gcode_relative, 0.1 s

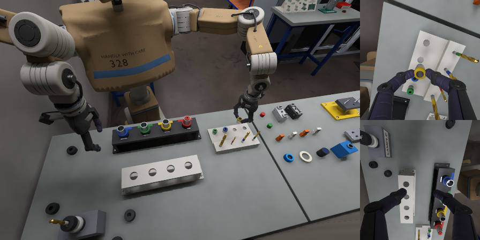R 416 -209 291, 0 0 -100, -97 23 0, 52, tips 0 -35 146, 0 34 146. L 456 391 111, 1 1 -100, 99 12 1, 17, tips 0 17 145, 0 -17 146. Base. Camera 752 -91 738, -53 27 -81, 43 90 2

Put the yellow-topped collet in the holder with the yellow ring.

T1 G91 G1 X0.0 Y0.0 Z0.0 A0.0 B0.0 C0.0 S52.6
T2 G91 G1 X-5.3 Y-18.3 Z9.4 A-0.4 B-0.1 C-0.6 S2.8
